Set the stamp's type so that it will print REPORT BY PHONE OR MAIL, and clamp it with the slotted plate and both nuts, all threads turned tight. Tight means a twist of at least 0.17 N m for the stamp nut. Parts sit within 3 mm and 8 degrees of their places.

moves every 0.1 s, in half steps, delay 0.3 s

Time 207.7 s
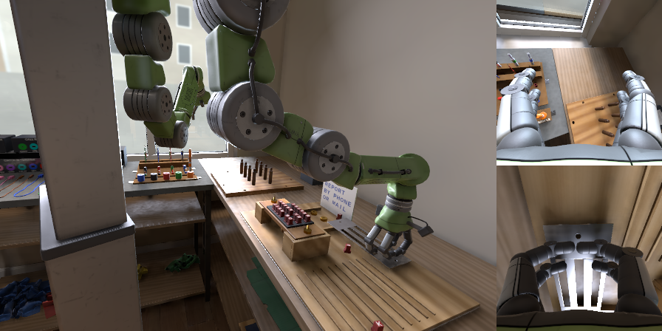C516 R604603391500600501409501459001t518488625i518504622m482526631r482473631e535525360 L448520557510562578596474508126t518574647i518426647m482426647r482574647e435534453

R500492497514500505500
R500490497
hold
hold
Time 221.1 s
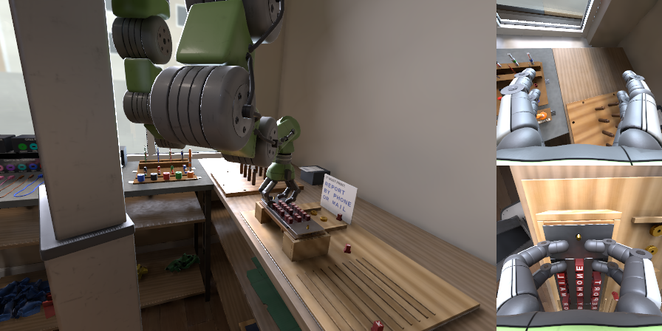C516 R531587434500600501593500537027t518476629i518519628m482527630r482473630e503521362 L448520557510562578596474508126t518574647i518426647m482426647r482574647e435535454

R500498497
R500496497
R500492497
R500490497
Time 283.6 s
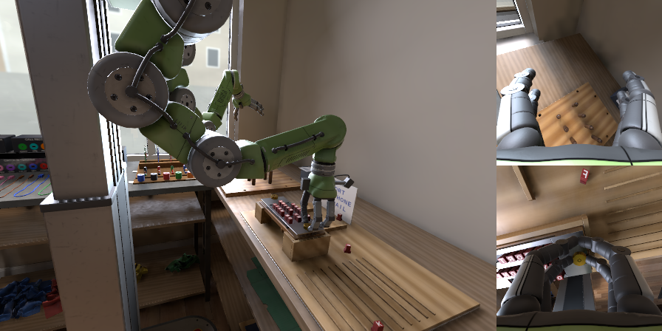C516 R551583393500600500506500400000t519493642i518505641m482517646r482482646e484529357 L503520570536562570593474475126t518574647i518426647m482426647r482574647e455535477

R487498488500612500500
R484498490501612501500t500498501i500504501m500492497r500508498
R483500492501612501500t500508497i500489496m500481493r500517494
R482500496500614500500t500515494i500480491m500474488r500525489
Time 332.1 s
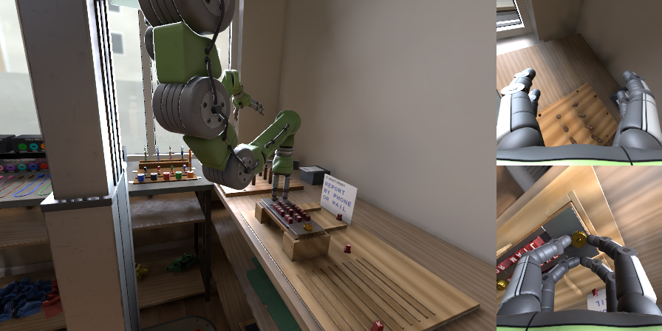C516 R533582440500600500513500599023t518481646i518519647m482508642r482494643e491539378 L503520570536562570593474475126t518574647i518426647m482426647r482574647e455535477

R490500513501390499500t500499500m500506502r500493502
R488500510500390500500i500501500m500508503r500490503
R486498506500392500500i500501500m500509503r500490503
R485498505500392500500m500507502r500492502
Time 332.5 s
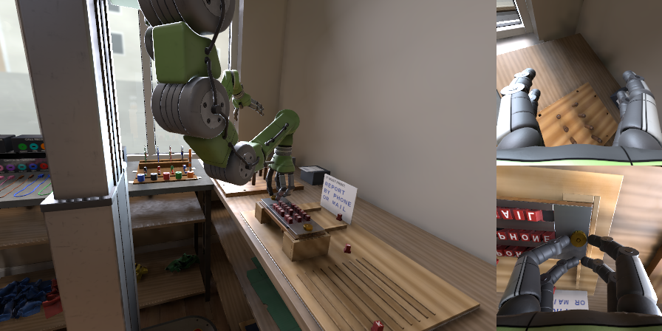C516 R532582443500600500447500585026t518478646i518521646m482510642r482492642e492537379 L503520570536562570593474475126t518574647i518426647m482426647r482574647e455535477

R483498503500392500500
R483500498501392499500m500503501r500497501
R483500495501392499500r500498501
R481500491500390500500
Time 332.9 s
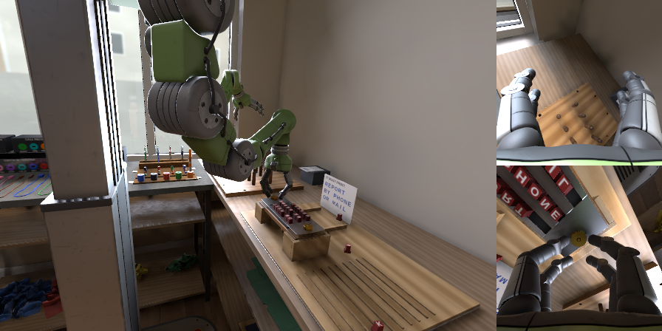C516 R530582445500600500402500520027t518478646i518522647m482519645r482481646e491535380 L503520570536562570593474475126t518574647i518426647m482426647r482574647e455535477

R484498488500390500500
R487498488500392500500
R490498485500392500500
R493498482500392500500
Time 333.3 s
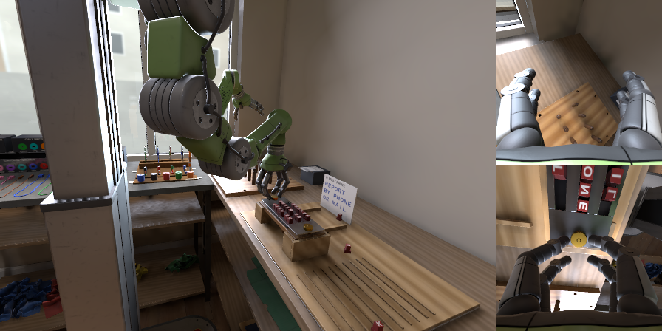C516 R526582444500600500418500443028t518478646i518522647m482521646r482478647e489534378 L503520570536562570593474475126t518574647i518426647m482426647r482574647e455535477

R495500482500398500500
R497500489500436500500
hold
R500498497501496499500
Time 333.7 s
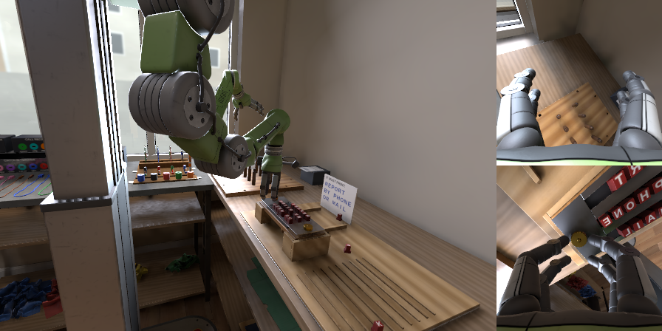C516 R524582441500600500484500401028t518478646i518522647m482521646r482478647e487532375 L503520570536562570593474475126t518574647i518426647m482426647r482574647e455535477

hold
hold
R499498499500502500500t500502500i500497500m500498500r500503500
Rt500504500i500495500m500496500r500505500
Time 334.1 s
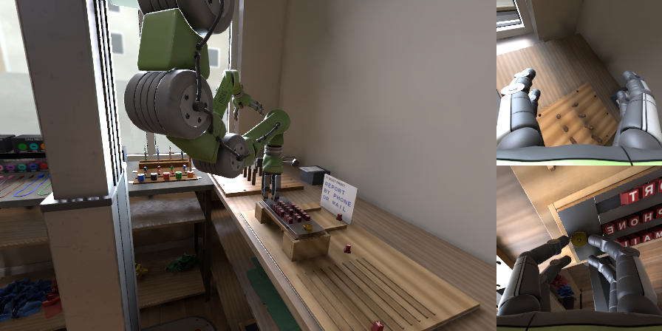C516 R524582440500600500503500400028t518478646i518522647m482521646r482478647e487531374 L503520570536562570593474475126t518574647i518426647m482426647r482574647e455535477

R499500499500502500500r500505500
R499500499500504500500t500504501i500500499m500496501r500504500
R500498500500516500500t500501500i500496499m500498500r500503499
R500500503500536500500t500506498i500488496m500491497r500509496e503496506 Le500502500
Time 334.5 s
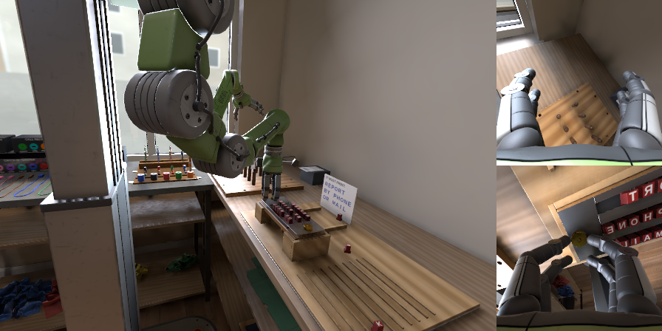C516 R524582441500600500503500400023t518481646i518520647m482519646r482482647e487531374 L503520570536562570593474475126t518574647i518426647m482426647r482574647e455535477

R500500508500570500500t500510495i500481493m500486493r500515493
R505498513501600501500t500511495i500481493m500486494r500514494
R507498513501614501500t500513495i500480493m500490496r500511496
R512498511500618500500i500481493r500507498
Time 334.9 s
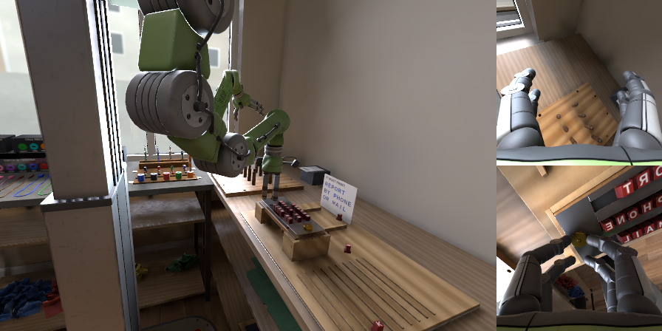C516 R524582441500600500483500402020t518482646i518518646m482513645r482489644e487531374 L503520570536562570593474475126t518574647i518426647m482426647r482574647e455535477

R513498510500620500500
R516498507500620500500
R517498500500618500500
R517498497500618500500
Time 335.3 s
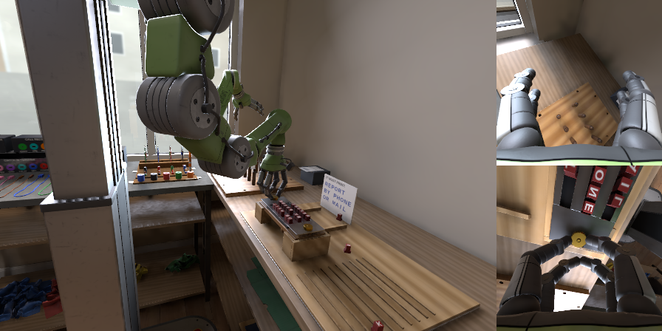C516 R526582444500600500415500447019t518483646i518517646m482507643r482495642e489533378 L503520570536562570593474475126t518574647i518426647m482426647r482574647e456535477

R517500494500618500500
R515500490500618500500
R512500487500618500500
R510498484500610500500
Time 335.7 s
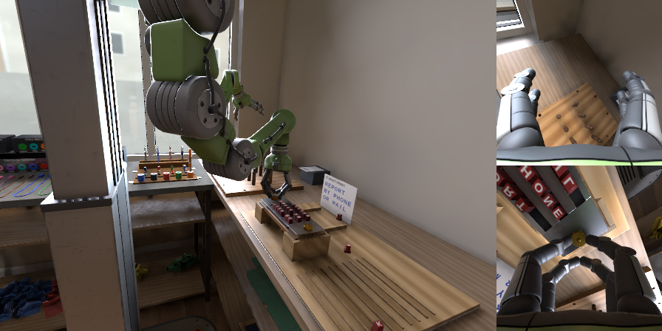C516 R530582445500600500405500532019t518483646i518517646m482507643r482495643e491534380 L503520570536562570593474475126t518574647i518426647m482426647r482574647e455535477

R504500487500570500500
R500500494500526500500
hold
hold
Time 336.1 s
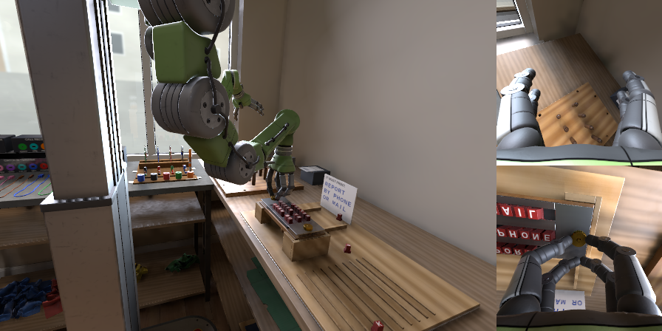C516 R533582443500600500458500591018t518483646i518517646m482507643r482495643e492537379 L503520570536562570593474475126t518574647i518426647m482426647r482574647e455535477

Ri500483493m500494497r500506497
Rt500507498i500492498m500500501r500499500
Rt500502500i500493498
Rt500503499i500492497m500499499r500501499
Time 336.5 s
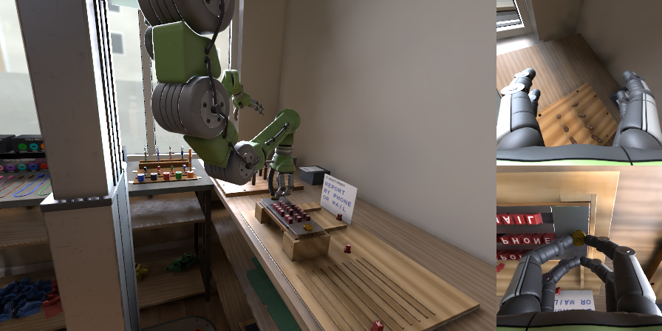C516 R533581443500600500463500593010t518487644i518513645m482507643r482495643e492537379 L503520570536562570593474475126t518574647i518426647m482426647r482574647e455535477

R498506496501500499500t500504499i500491497m500496498r500504499
R498508493501510499500t500505498i500490496r500505498
R500508492500520500500t500506498i500488496m500495498r500506498
R500508492500524500500t501507498i500487495m500493497r500506497
R498508493499522499500t501508497i500486494m500492496r500507496
